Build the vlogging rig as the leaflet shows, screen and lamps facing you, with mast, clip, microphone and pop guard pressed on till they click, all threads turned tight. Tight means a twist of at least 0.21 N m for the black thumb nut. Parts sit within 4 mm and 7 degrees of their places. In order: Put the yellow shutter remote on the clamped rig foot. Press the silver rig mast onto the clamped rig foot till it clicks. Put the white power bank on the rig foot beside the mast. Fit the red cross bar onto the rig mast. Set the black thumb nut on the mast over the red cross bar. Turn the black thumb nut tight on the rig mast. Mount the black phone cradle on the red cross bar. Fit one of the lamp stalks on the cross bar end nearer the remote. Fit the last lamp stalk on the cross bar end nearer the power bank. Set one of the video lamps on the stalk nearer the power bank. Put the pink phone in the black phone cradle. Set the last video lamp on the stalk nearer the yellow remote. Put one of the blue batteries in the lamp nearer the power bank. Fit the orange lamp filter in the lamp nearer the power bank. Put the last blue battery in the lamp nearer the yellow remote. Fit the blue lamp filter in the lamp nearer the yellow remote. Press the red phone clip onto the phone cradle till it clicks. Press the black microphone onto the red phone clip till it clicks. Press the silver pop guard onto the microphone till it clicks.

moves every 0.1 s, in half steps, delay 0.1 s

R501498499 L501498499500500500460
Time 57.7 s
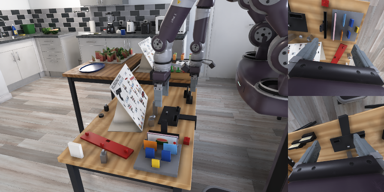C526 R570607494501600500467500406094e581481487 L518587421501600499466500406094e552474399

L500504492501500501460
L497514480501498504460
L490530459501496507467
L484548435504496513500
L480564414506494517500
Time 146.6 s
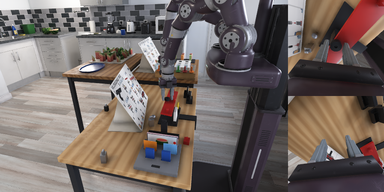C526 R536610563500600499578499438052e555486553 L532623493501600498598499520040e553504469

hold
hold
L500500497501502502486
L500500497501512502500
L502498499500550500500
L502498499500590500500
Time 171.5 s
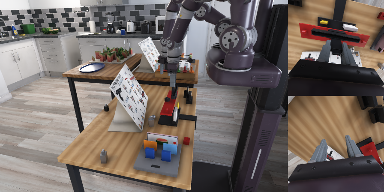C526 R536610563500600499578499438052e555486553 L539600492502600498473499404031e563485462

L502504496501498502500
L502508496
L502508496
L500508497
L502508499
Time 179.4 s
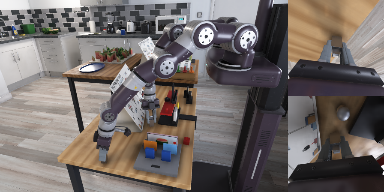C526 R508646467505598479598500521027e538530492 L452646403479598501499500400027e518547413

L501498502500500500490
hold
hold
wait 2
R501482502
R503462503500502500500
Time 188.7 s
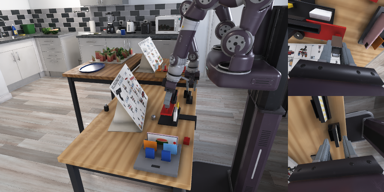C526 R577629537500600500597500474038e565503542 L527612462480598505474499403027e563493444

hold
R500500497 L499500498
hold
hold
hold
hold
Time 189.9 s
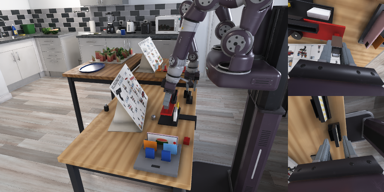C526 R577629536500600499597500474038e564504542 L526614462480598505472499404027e563494444

L503508500e491504505
L503510500
L503510500
L502510499503500500500
L502508499
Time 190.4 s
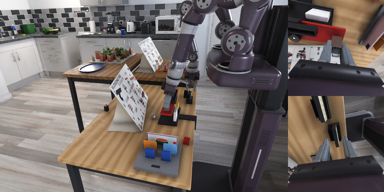C526 R577629536500600499597499474038e564504542 L526617462479598504473499404027e561496445

L503510500
L503510500
L503510500500500500500
hold
hold
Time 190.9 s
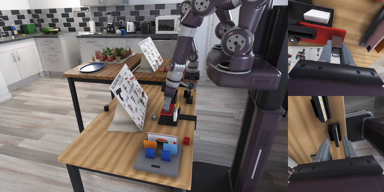C526 R577629536500600500597500474038e564504542 L526619462480598505473499404027e560498446

hold
L502498499500500500500
hold
hold
hold
L502498499500500500525
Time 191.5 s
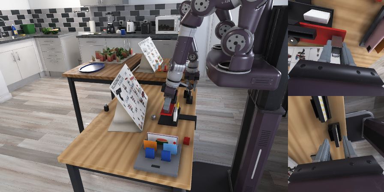C526 R577629536500600499597499474038e564504542 L526619462480598505473499404027e560498446

hold
hold
hold
R502502499 L500496500
R500512497 L500482500
R499524496 L502462499
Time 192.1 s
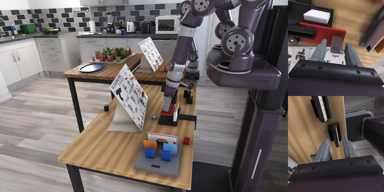C526 R577630536500600499597500474038e564504542 L526619462480598505473499404052e560498446

R500538497 L500434497
R502544499 L497420484500498500500
R502536499 L490430454499494496500
R502520499 L483456420498490491500
R499508498500500500500 L476488393497488487500
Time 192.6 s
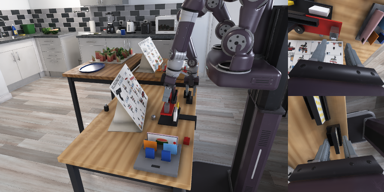C526 R577639536501600499597499474038e561514543 L525603457480598505474499403052e558482443

L474506391497488487500
L485508432496492493500
L495502475
R506498501 L502496496
L502496499
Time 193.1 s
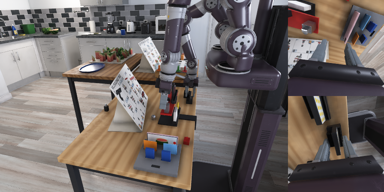C526 R576640536501600499597499474038e561515543 L520603438488599502481500402052e544478434

L499498498498498501500
hold
L500500497498500501500
hold
R503498500500502500462 L496504470497496497482e496506483
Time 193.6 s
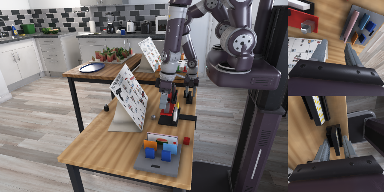C526 R576640536501600499597499474038e561515543 L519603438488599501482498402052e545479435

L486514421498490491500e472516448
R500498500500500500500 L477524389500488487500e463526424
L474528378502486483500
L478520399503488487500
L490512432499492493500
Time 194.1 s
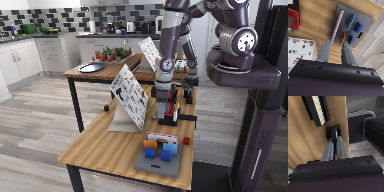C526 R576640536501600499596499474011e561515543 L515607420496600501489501401034e538483422

R503500500 L496506464497496497500
hold
hold
L502498499
hold
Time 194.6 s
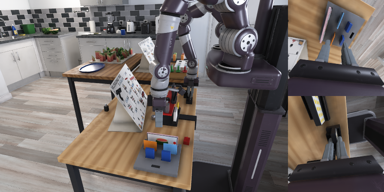C526 R576640536501600499596499474011e561515543 L513609411500600500493500400034e536486415

R500490500
R497476503
R491452502498500491500
R484424500491500476500
R477406498486500465500
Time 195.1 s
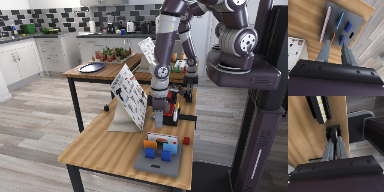C526 R575635536503600499596497474011e561509542 L513609410500600500493500400034e536486415

R472402495486500462500
R467402491489500465500
R457398489494500474500
R446388488500500487500
R438384482503498495500
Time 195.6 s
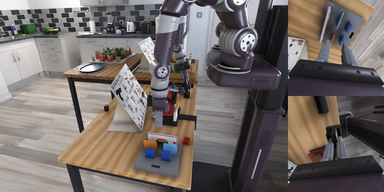C526 R567610535531595490591467475011e563487536 L513609410500600500493500400034e536486415

R434388471506498498500
R429398455507498502500
R423412436509500508500
R422434416510500512500
R425456401508498516500
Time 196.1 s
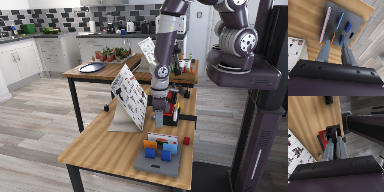C526 R548583526531595497592470474011e571471524 L513609410500600500493500400034e536486415

R435478388507498518500
R444492380504500517500
R457508374501500517500
R469520369497500518500
R485532369496500517500
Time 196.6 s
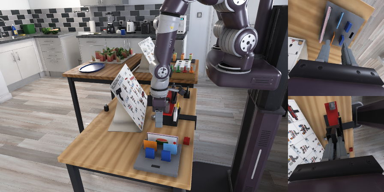C526 R531578497517598505595485474011e569472507 L513609410500600500493500400034e536486415

R494540372494500518500
R501548382493500516500
R501552395492500515500
R502550428491500511500
R503544463494500505500
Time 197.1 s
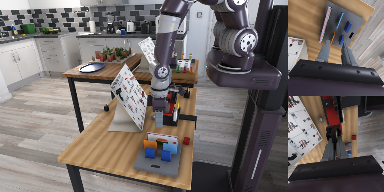C526 R529589465503600502597498474011e567481490 L513609410500600500493500400034e536486415

R502528490
hold
hold
hold
hold
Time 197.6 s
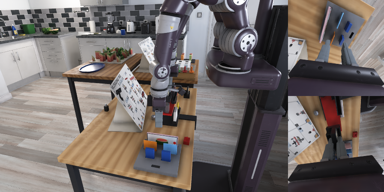C526 R528595461500600499597499474011e566485487 L513609410500600500493500400034e536486416

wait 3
R503498503
R504498505500502500500
R504500507
R502504506500502500500
R503506503
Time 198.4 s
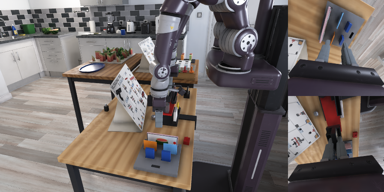C526 R529596461501600499596499473011e565485487 L513609410500600500493500400034e536486415

R501508502
R501508502
R501508502
R503508500
R504508502
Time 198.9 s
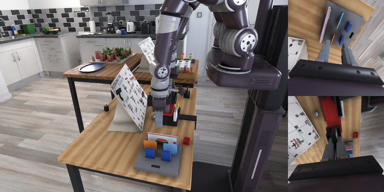C526 R528598462501600499596499473011e564487487 L513609410500600500493500400034e536486415

R504508502
R501508502
R501508502
R501506502
R504508502
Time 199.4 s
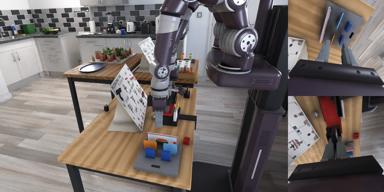C526 R529601461501600499596499473011e564488486 L513609410500600500493500400034e536486415

R504508502
R501506502
R501502502
hold
hold
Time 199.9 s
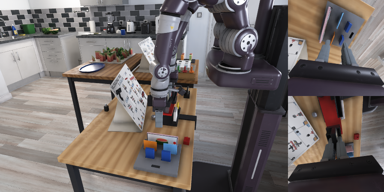C526 R529603461501600499596499473011e563490486 L513609410500600500493500400034e536486415

R501498502
hold
hold
hold
R503498500500500500524
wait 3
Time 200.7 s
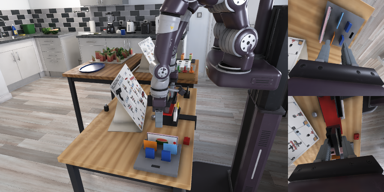C526 R529603461501600500596499473035e563490485 L513609410500600500493500400034e536486415

R503496503
R503486503
R503470503 L503498503
R502448512500504500500 L500504513500502500500
R499434527500510500500 L496512524500508500500
R490446560500522500500 L490524545500516500500
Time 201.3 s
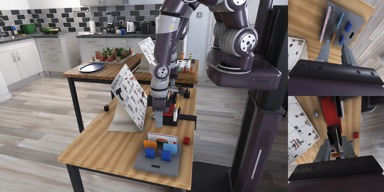C526 R529597462501600499596499472035e565485487 L513610411500600500492500400034e536486416

R484470594500536500500 L486540561500524500500
R481496618502544499500 L485558560498522501500
R479514627502548499540 L489570549500518500500
R481522628503550500540 L495560528501510502500
R490524628503550500540 L498540510
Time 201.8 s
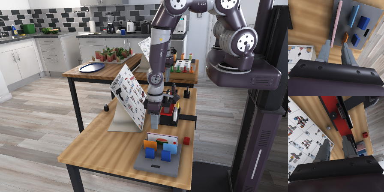C526 R524591486501600499583499444049e565479502 L510622424501600499476500403034e528497425

R504526627501552502516 L501516502
R520526627501552502500 L504504502
R541528624503554500500
R559526615503552500500
R579524601503548500500
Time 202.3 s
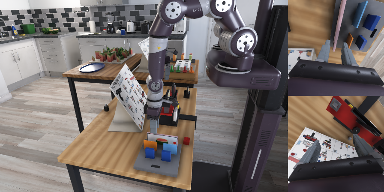C526 R527598518500600499548499412091e562480520 L509628425500600500474500403034e525502425

R594524591502546499500
R603524583502544499500
R608522576502542499500
R610524575502542499500
R608532574502542499500
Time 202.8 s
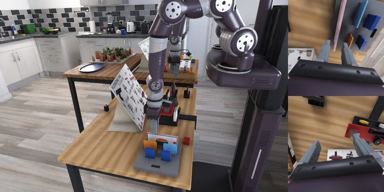C526 R550604541500600499509499400091e569480536 L509628425500600500474500403034e526502425

R603546570502538499500
R594562562502534499500
R571582545503526500500
R546590524503516500500 L502498499
R522576508
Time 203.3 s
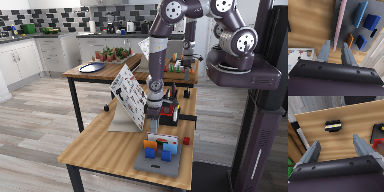C526 R574617558500600500477500403091e581491551 L510628425500600500474500403034e525502425

R506548501
R503522497
hold
hold
hold
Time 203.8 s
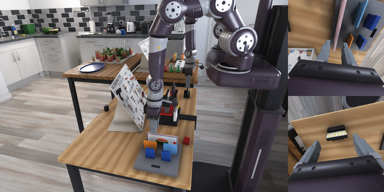C526 R577629559500600500474500403091e578502558 L509628425500600500474500403034e526502425

R500500500
hold
R500504500 L502504499
R500514497 L502514499
R500530497 L500528500
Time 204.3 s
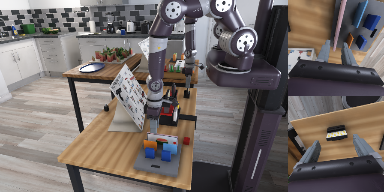C526 R576629559500600500474500403091e578502558 L509628425500600500474500403034e525503425

R499544498 L500542500
R499542498 L500544500
R502530499 L503532500
R503516500 L503516500500500500500
R503506500
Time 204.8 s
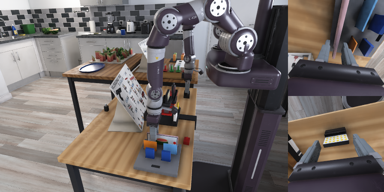C526 R576639558500600500474500403091e575512560 L509638425500600500474500403034e522512425

hold
hold
R502498499500502500460 L502500499500500500466
R502498499500502500460
R502498499500500503460
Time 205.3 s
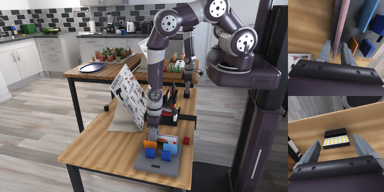C526 R576640558500600500474500404087e575513560 L509639425500600500474500403017e522512425

R502498499500500503490
R502500499500500500490
R502500499500500500490
R500500500500500500500
hold
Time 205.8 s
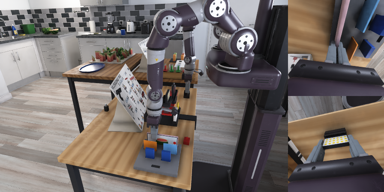C526 R576640558500600500474500404065e575513560 L509639425500600500474500403008e522513425

hold
hold
hold
L502482499
L502462499
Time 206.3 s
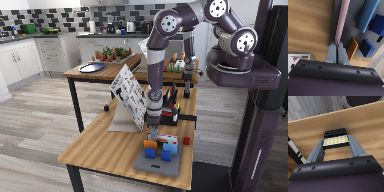C526 R576640558500600500473500404065e575513560 L509638425500600500474500403008e522513425

R503498500 L501428502
L507400505500502497500
L528388518501502489500
L552394535499494480500
L579418554494468474500
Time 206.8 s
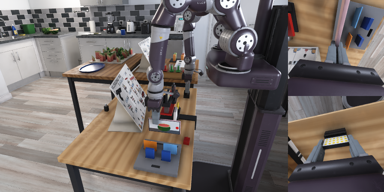C526 R576640558500600500473500404065e575513560 L513616428504600500474501403008e529494427

L600440570488438473500
L605460582480418483500
L596470590474410491500
L576472598473404502500
L554472606473402512500
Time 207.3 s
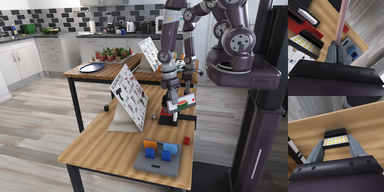C526 R576640559500600500473500404065e575513560 L537603447520598491536484408008e541481443

L530472613480400519500
L508474616489404525500
L496480605503420526500
L495488588512440524500
L495502559514466517500
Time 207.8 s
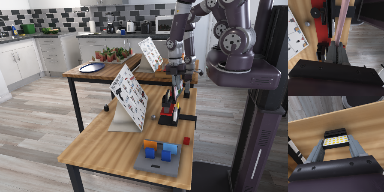C526 R576640559500600500473500404065e575513560 L542598476507599492593491464008e555476461

L497514531512488511500
L499512511
hold
hold
L502498499
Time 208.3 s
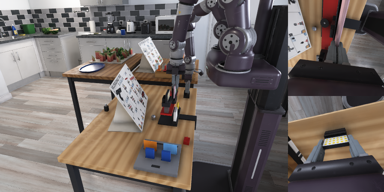C526 R576640559500600500473500404065e575513560 L541600482500600498596499473008e557478464

hold
hold
hold
L502498496
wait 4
L499500498501498502500
L497502497
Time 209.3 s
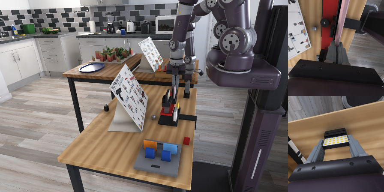C526 R576640559500600500473500404065e575513560 L541600482500600498596499473008e557478464

L499506496
L500508497
L502508499
L502508499
L503508497
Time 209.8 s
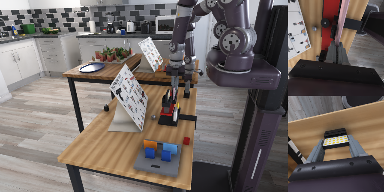C526 R576640559500600500473500404065e575513560 L540602482500600499597500474008e556479465

L503508497
L502508499
L502510499
L500508497
L500508497
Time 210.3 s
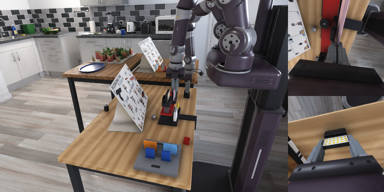C526 R576640559500600500473500404065e575513560 L540605482500600499597500474008e555482466

L503508497
L503506497
hold
hold
L502498499
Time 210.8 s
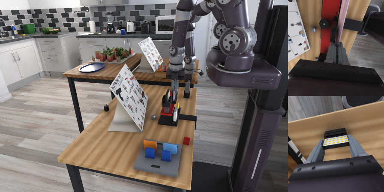C526 R576640559500600500474500404065e575513560 L540607482500600499597500474008e554483467

hold
hold
hold
L500498497500500500525
hold
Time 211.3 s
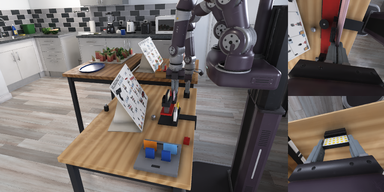C526 R576640559500600500473500404065e575513560 L540607482500600499597500474008e554483467

hold
L503500497
hold
R502490499 L503490497
R502476499 L502474499
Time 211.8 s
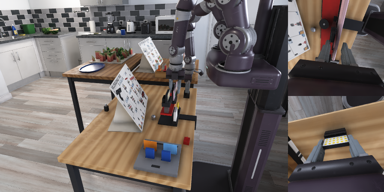C526 R576640559500600500474500404065e575513560 L540607482500600499597500474033e554483467

R500448497 L500444497
R500418497 L501412494
R500394497 L495406478499498498500
R502382496 L486420455496494495500
R489386493 L472454429495476494500
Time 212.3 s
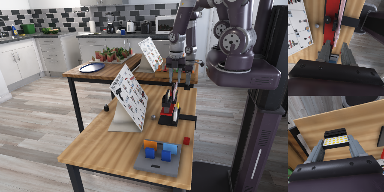C526 R576621559499600500473500404065e579497556 L539589479500600499597499475033e561471458

R471394487 L463488409494452492500
R470420486 L468508418495450494500
R481458490 L482506453496470498500
Re437478550 L497502484
Re428486563
